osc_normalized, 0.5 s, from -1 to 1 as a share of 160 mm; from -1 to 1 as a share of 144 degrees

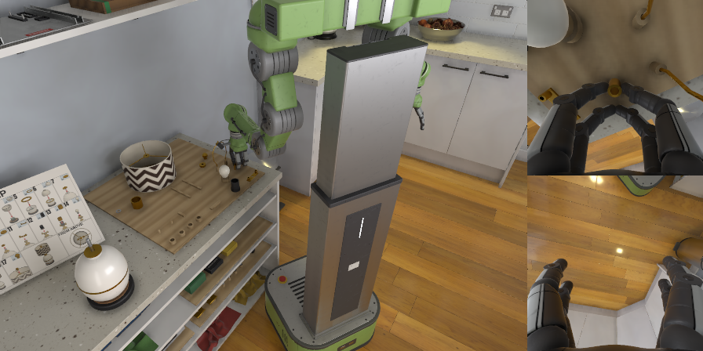R 233 -543 900, 0 0 -100, 71 71 0, 126, tips 18 -74 147, 18 74 147, -18 74 147, -18 -74 147. L 425 200 788, 0 0 -100, 100 0 0, 13, tips 18 13 146, 18 -16 146, -18 -5 146, -18 7 146. Base. Camera -824 635 1734, 73 -32 -61, -42 -91 -3

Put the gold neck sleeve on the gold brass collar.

[0.000, 0.000, 0.000, 0.000, 0.000, 0.000, -1.00, 0.000, 0.000, 0.000, 0.000, 0.000, 0.000, 0.000, 0.000, 0.000, 0.000, 0.000, 0.000, -0.008, 0.010, 0.111, 0.000, 0.000, 0.000, 1.00, 0.000, -0.006, -0.003, 0.000, 0.015, -0.001, 0.000, 0.010, 0.000, 0.000, -0.008, -0.005, 0.000, 0.000, 0.000]
